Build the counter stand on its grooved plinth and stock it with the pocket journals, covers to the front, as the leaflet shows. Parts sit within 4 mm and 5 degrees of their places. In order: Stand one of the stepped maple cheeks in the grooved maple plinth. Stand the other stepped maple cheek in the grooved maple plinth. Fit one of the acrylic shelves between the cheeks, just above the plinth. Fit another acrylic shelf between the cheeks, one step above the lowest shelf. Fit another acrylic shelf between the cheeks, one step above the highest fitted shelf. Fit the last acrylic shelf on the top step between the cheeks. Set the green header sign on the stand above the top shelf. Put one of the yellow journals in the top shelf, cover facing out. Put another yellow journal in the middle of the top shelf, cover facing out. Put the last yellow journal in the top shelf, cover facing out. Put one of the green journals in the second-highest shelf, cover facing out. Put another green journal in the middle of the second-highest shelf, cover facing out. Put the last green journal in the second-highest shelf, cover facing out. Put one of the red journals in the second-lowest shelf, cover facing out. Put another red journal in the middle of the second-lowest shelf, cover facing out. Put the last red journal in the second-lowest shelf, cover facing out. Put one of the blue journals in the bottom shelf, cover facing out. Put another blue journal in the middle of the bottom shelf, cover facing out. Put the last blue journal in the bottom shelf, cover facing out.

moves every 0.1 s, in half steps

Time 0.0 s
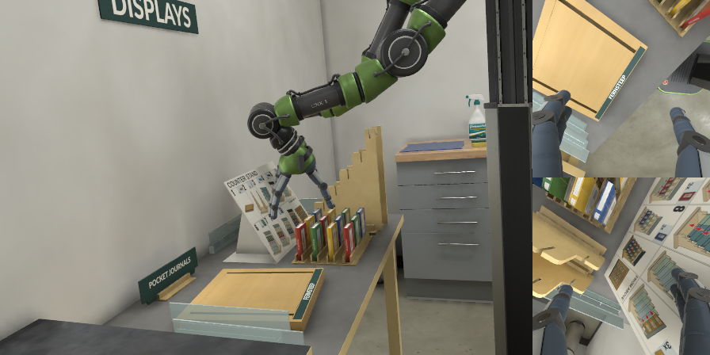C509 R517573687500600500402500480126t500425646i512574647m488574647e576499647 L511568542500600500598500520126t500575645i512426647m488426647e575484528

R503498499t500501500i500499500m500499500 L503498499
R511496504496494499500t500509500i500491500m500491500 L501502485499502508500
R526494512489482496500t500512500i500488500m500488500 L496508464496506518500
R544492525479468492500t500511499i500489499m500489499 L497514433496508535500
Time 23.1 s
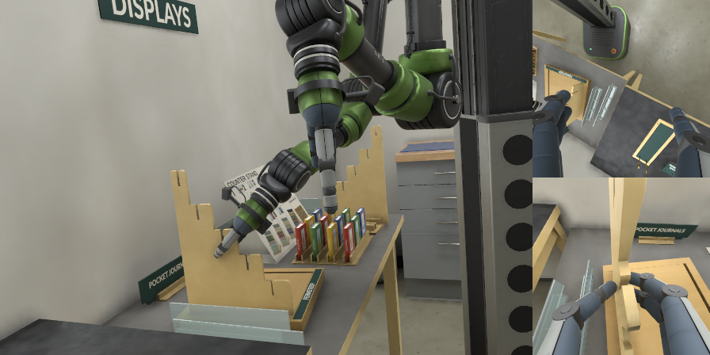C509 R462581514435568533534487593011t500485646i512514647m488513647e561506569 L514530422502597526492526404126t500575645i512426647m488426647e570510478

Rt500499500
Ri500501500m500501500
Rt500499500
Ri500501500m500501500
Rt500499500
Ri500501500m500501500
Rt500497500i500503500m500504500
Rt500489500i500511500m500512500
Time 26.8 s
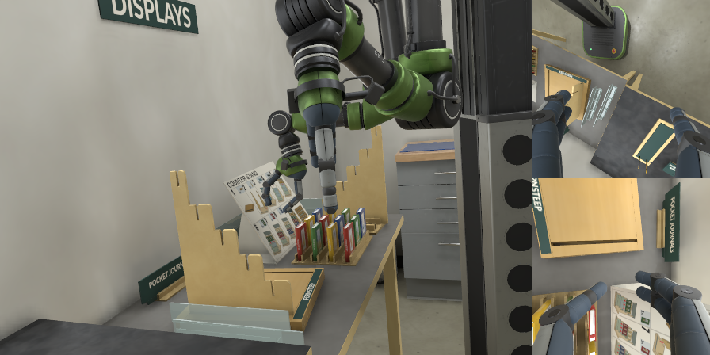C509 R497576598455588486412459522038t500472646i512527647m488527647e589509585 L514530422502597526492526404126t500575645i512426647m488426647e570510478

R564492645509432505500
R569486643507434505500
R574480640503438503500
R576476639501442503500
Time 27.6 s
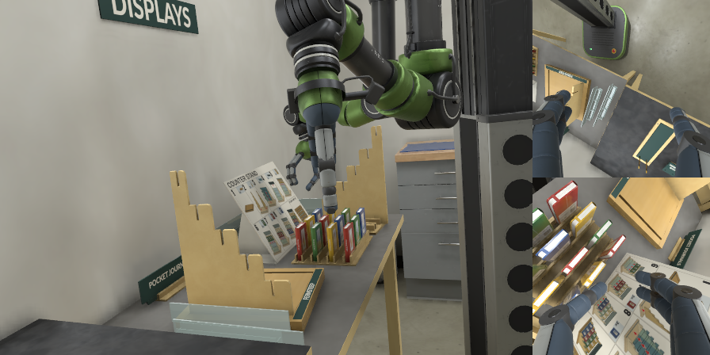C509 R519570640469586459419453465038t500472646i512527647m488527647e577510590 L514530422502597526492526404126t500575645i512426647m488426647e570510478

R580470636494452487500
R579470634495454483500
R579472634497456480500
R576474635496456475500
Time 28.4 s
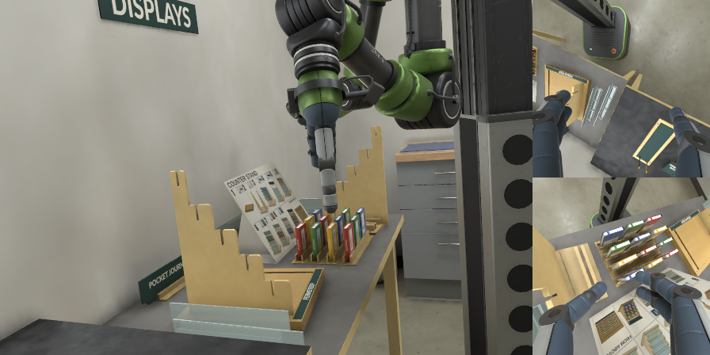C509 R544563681512584447434467433038t500472646i512527647m488527647e563502621 L514530422502597526492526404126t500575645i512426647m488426647e570510478

R582494620507456445500
R580504606509456441500
R568514574512462445500
R552518545511468453500
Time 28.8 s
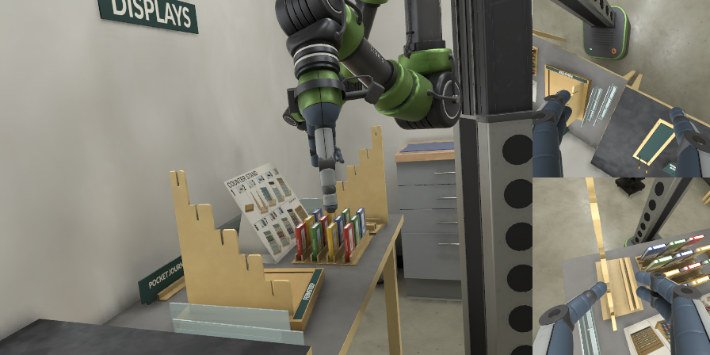C509 R557563698546576455443486419038t500472646i512527647m488527647e558495633 L514530422502597526492526404126t500575645i512426647m488426647e570510478

R531516520510478467500
hold
hold
hold
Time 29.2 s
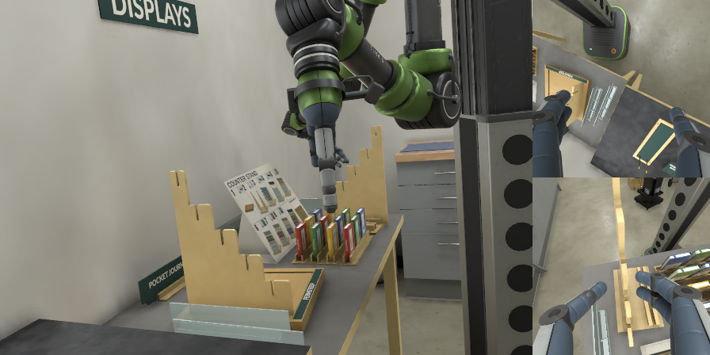C509 R561565700560571462449496414038t500472646i512527647m488527647e556494635 L514530422502597526492526404126t500575645i512426647m488426647e570510478

hold
hold
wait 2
R501498496
hold
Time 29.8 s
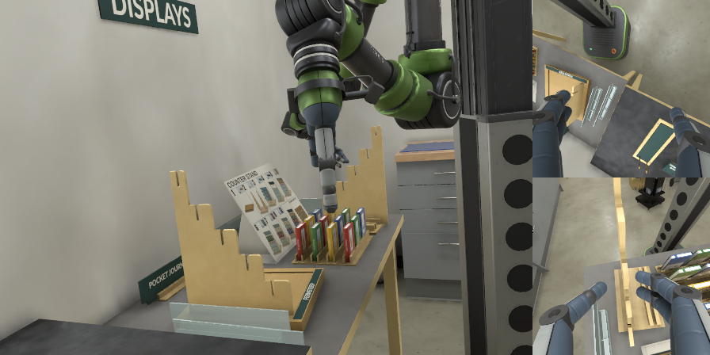C509 R561565701561570463450497413038t500472646i512527647m488527647e555494634 L514530422502597526492526404126t500575645i512426647m488426647e570510478

hold
R501498496
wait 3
R507514492t500505500i500495500m500496500
R514528484499500502500t500506500m500495500
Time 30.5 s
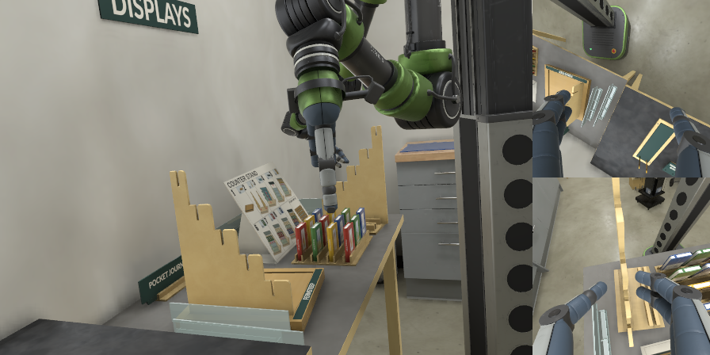C509 R561565700560570463450497413038t500472646i512527647m488527647e556494634 L514530422502597526492526404126t500575645i512426647m488426647e570510478

R529546474t500506500i500494500m500495500
R542554468t500506500i500494500m500495500
R549558465t500506500i500494500m500495500
R551556466t500506500i500494500m500495500
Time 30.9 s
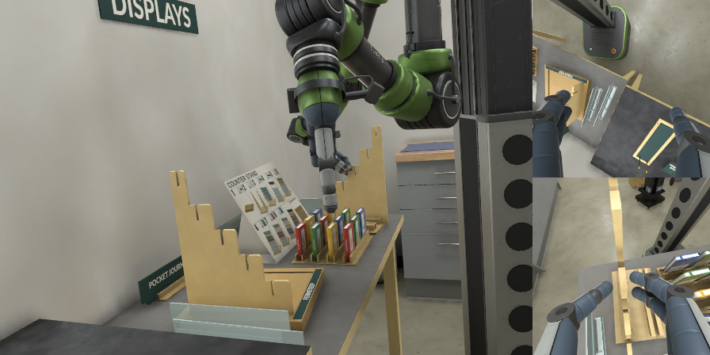C509 R566573696560571462450497413021t500481646i512519647m488520647e558496631 L514530422502597526492526404126t500575645i512426647m488426647e570510478

R543548471t500506500i500494500m500495500
R534538476t500506500i500494500m500495500
R520524486t500506500i500494500m500495500
R512512492t500506500i500494500m500495500
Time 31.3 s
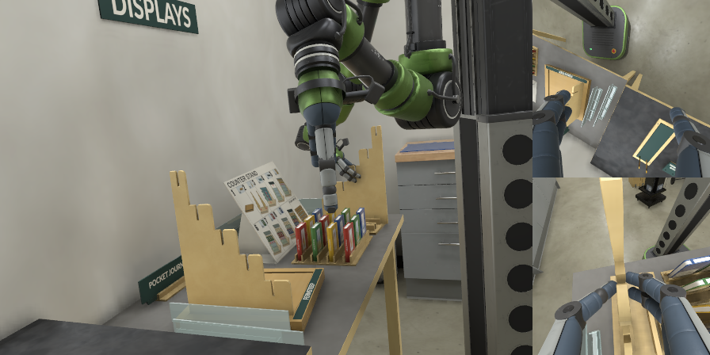C509 R572580692560571463450497413008t500488646i512512647m488514647e561498629 L514530422502597526492526404126t500575645i512426647m488426647e570510478

R506504496t500501499i500499499m500495500
Ri500499499m500495500
Rt500513494i500489496m500493497
Rt500524488i500481492m500486493
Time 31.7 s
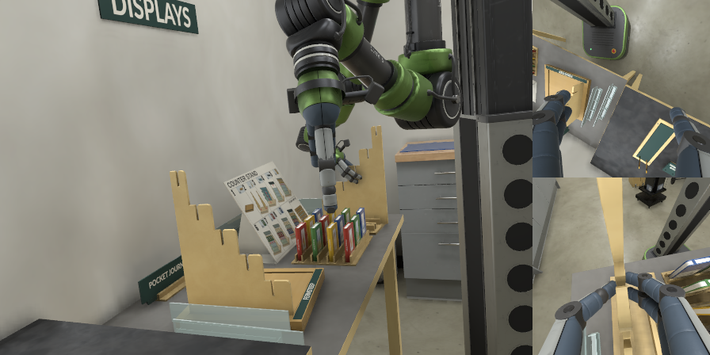C509 R572581692560571463450497413005t500489646i512511647m488511647e561498629 L514530422502597526492526404126t500575645i512426647m488426647e570510478

Rt500531482i500476488m500479488
R503496499t500529483i500475488
R503478499t500528483
R501456498500502500500
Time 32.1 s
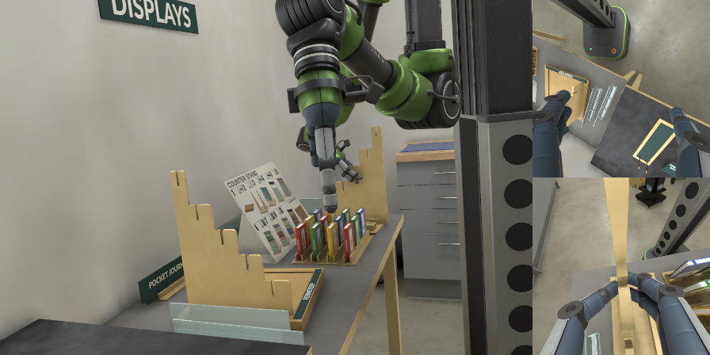C509 R573581692560571463450497413003t500491645i512511647m488511646e561499628 L514530422502597526492526404126t500575645i512426647m488426647e570510478

R495432496506508502500
R486416491515518506500
R466402481532530512500
R447394472548540520500
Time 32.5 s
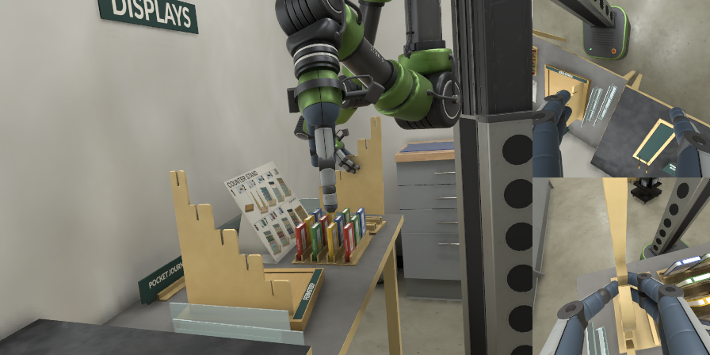C509 R570569691555575463443501417003t500491645i512511647m488511646e564502622 L514530422502597526492526404126t500575645i512426647m488426647e570510478

R423396465562542529500
R407402463568540534500
R397410462573536540500
R391414462573532544500
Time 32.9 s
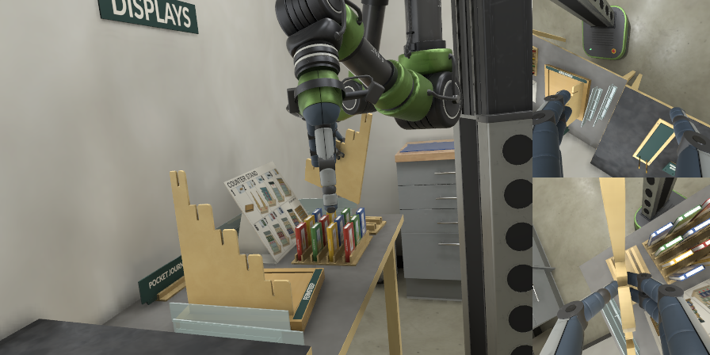C509 R559556687537590480428515433003t500491645i512511647m488511646e567506609 L514530422502597526492526404126t500575645i512426647m488426647e570510478

R389418461572528548500
R387418460570526552500
R387420458567524555500
R388420452564522558500t500527484m500477488
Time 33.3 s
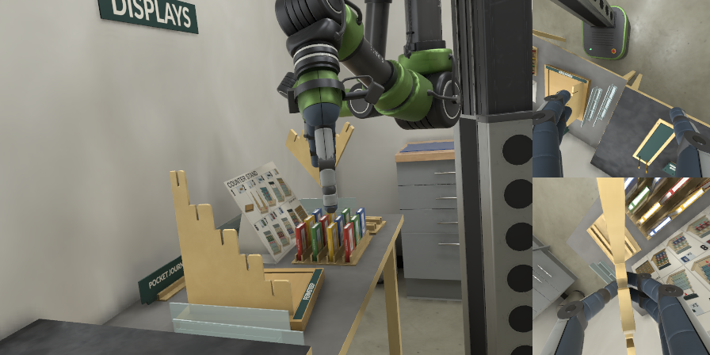C509 R538542681508598518413516454003t500491645i512511647m488511646e571509598 L514530422502597526492526404126t500575645i512426647m488426647e570510478

R390420446558522562500
R393422439552524566500
R395426431545524570500
R396434425539526574500
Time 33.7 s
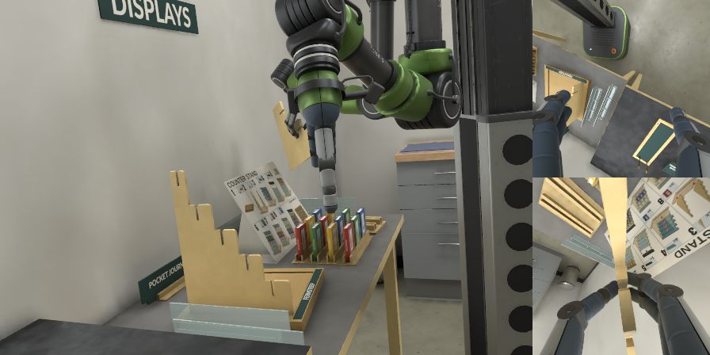C509 R522532674484588544406500466003t500491645i512511647m488511646e577510589 L514530422502597526492526404126t500575645i512426647m488426647e570510478

R396442417532526576500
R398452411527524578500
R399462403518522577500
R401472399513518575500
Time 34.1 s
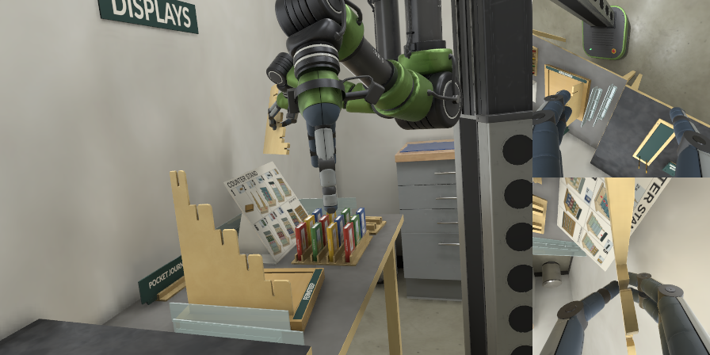C509 R502522660457564564410463477003t500491645i512511647m488511646e583510586 L514530422502597526492526404126t500575645i512426647m488426647e570510478

R403476394507516573500
R409480389501512573500
R415482383495508571500
R422484377491504571500
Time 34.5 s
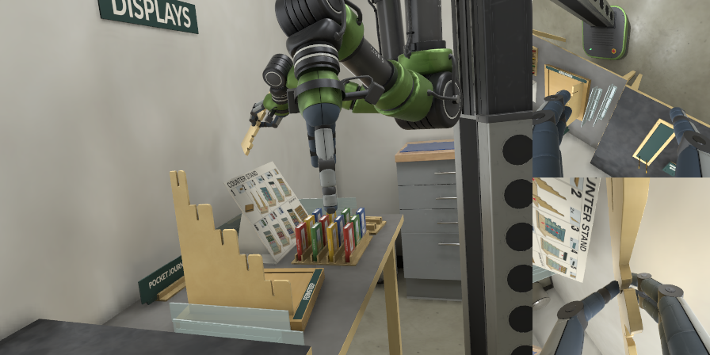C509 R489518645444545569426435482003t500491645i512511647m488511646e587510586 L514530422502597526492526404126t500575645i512426647m488426647e570510478

R430486372485502569500
R436490368479500569500
R446494363471500566500
R454500359463500565500t500526485i500474486
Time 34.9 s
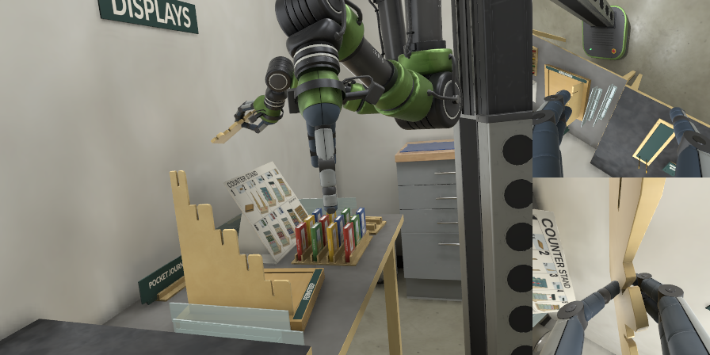C509 R476515622431525567459409492003t500492645i512511648m488511646e590509588 L514530422502597526492526404126t500575645i512426647m488426647e570510478

R465510357456500562500
R476522357448500560500
R488536359439502554500
R498550363431504549500
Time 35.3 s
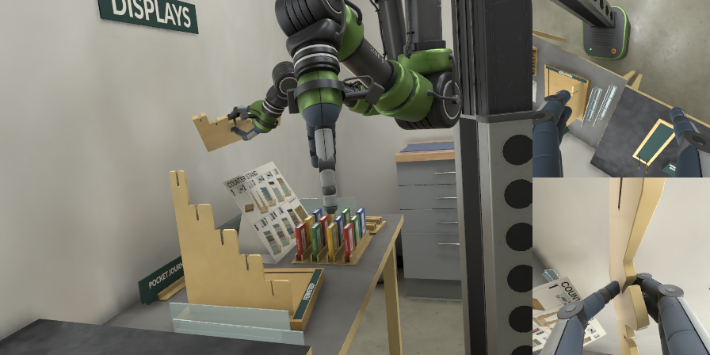C509 R471517603425518563488402514003t500492645i512511648m488511646e593509591 L514530422502597526492526404126t500575645i512426647m488426647e570510478

R509568373425506541500
R517584385419510534500
R524600400418514525500
R528612412417518518500
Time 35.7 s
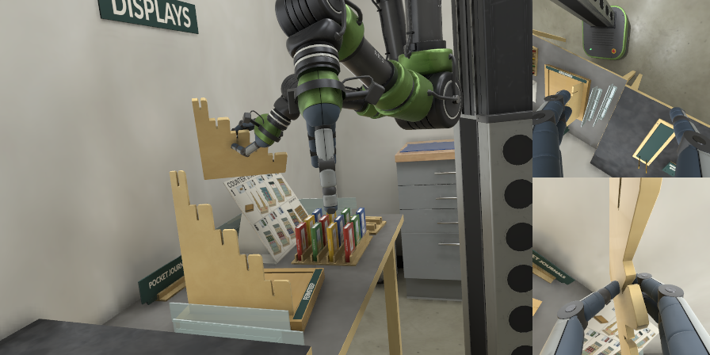C509 R473530581423528558512418556003t500492645i512511648m488511646e596508595 L514530422502597526492526404126t500575645i512426647m488426647e570510478

R531624428419520513500
R529630440422522509500
R524632451427522507500
R519628460433520507500
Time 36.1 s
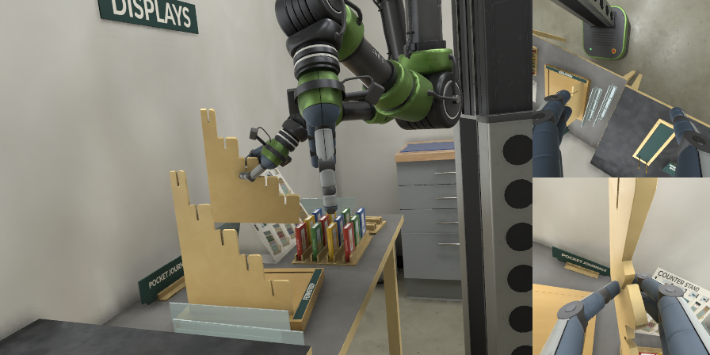C509 R477550570428547551525450583003t500492645i512511648m488511646e598508597 L514530422502597526492526404126t500575645i512426647m488426647e570510478

R512610468449516507500
R506588477461512507500
R503554486477506504500
Rt500525486i500473485m500477487
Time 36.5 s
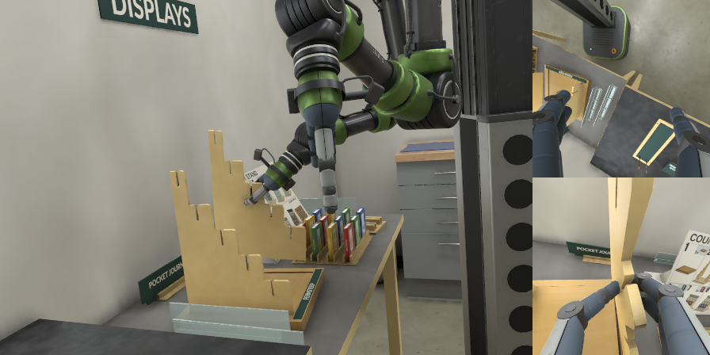C509 R478565565430556543533472590003t500492645i512511648m488511646e597508597 L514530422502597526492526404126t500575645i512426647m488426647e570510478

hold
hold
R502498501
R502498501
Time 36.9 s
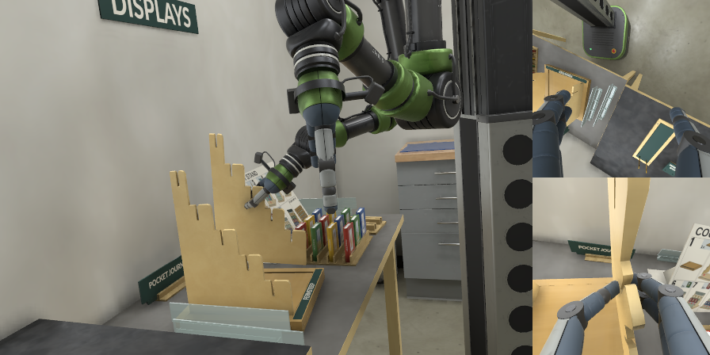C509 R478567565430557542533474591003t500492645i512511647m488511646e597508597 L514530422502597526492526404126t500575645i512426647m488426647e570510478

R502500501
R502506501504504501500
R503514499508508501500
R503520499510510502500
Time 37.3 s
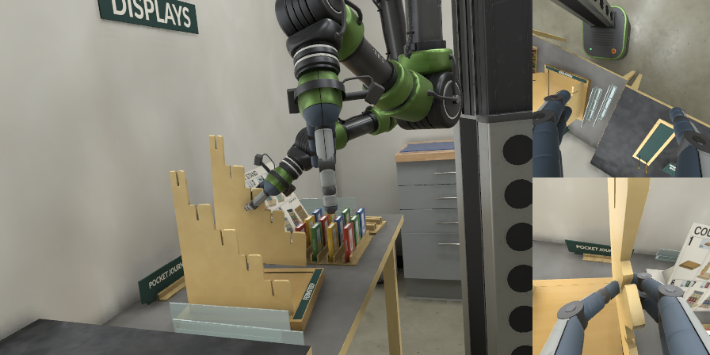C509 R478568565431556545535472589003t500492645i512511647m488511646e596508597 L514530422502597526492526404126t500575645i512426647m488426647e570510478

R503522497513510500500
R503522497513510500500
R503522497512510502500
R502516494
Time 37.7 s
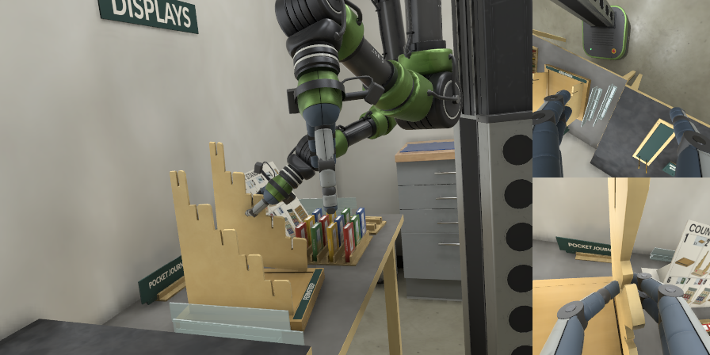C509 R478572565433552553540466585003t500492645i512511647m488511646e592509595 L514530422502597526492526404126t500575645i512426647m488426647e570510478

R502510490
R502504488
R503502492500500500500
R512504515487496501500
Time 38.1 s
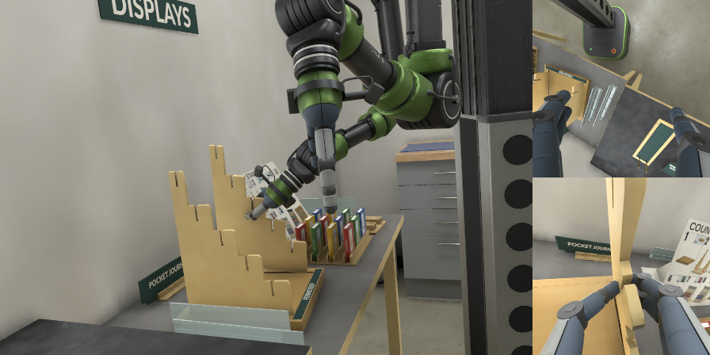C509 R478573563433552554541466584003t500492645i512511647m488511646e590509594 L514530422502597526492526404126t500575645i512426647m488426647e570510478

R520504539473494503500
R526506550466494505500
R526504546471496504500
R526506539476498502500t500524487i500473485m500476487
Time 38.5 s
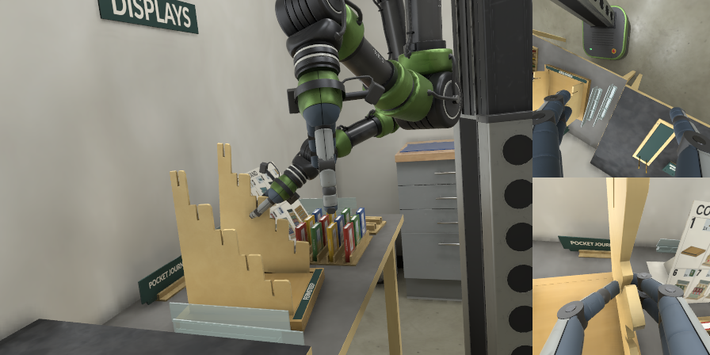C509 R481575570431559543539480590003t500492645i512511647m488511646e598508597 L514530422502597526492526404126t500575645i512426647m488426647e570510478

R522506532480500501500
R513502522485500501500
hold
R504498506497500501500
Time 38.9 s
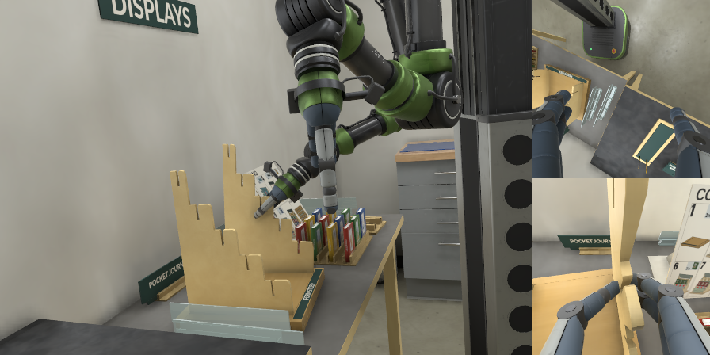C509 R483576573431562538539487591003t500491645i512511647m488511646e603506597 L514530422502597526492526404126t500575645i512426647m488426647e570510478

R503498503
hold
hold
hold
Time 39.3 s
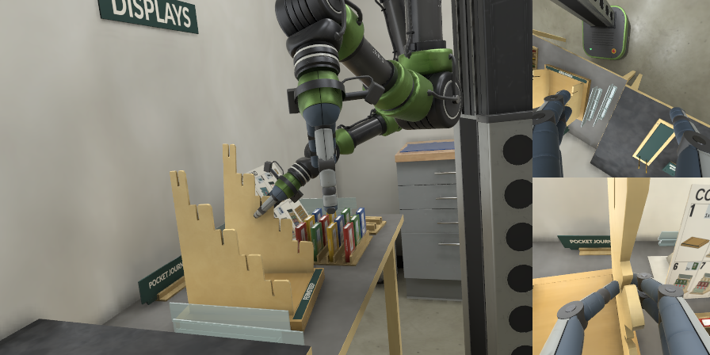C509 R483576573431562538539487591003t500491645i512511647m488511646e603506597 L514530422502597526492526404126t500575645i512426647m488426647e570510478

hold
hold
R503498503
hold
